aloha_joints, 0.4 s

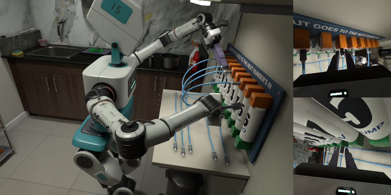R joints 103 54 -95 97 -60 40 -134, 588 -104 120, 43 73 -54, 0 -60 -80, 23. L joints 122 26 -84 67 -66 75 -123, 588 35 306, 42 -54 -73, -1 -81 59, 23. Torso joints 267. Base. Camera 326 -859 582, -10 87 -48, 99 14 4
[2.136, 0.449, -1.474, 1.178, -1.154, 1.313, -2.149, 0.18, 1.792, 0.940, -1.655, 1.687, -1.047, 0.705, -2.339, 0.18, 0.267, 0.000, 0.000, 0.000]

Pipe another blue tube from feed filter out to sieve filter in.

[2.141, 0.459, -1.472, 1.190, -1.150, 1.319, -2.142, 0.22, 1.795, 0.950, -1.654, 1.697, -1.046, 0.710, -2.338, 0.22, 0.267, 0.000, 0.000, 0.000]
